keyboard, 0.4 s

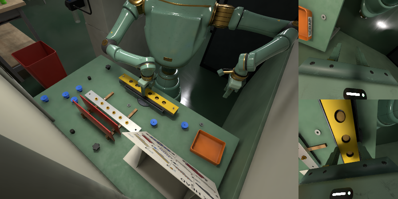R 0 717 581, -1 100 1, 62 0 78, 55. L 434 626 504, 0 100 0, 39 0 92, 42. Base. Camera 1657, 2 81 58, 100 -2 0

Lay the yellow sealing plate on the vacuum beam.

R> a1 w3 x10
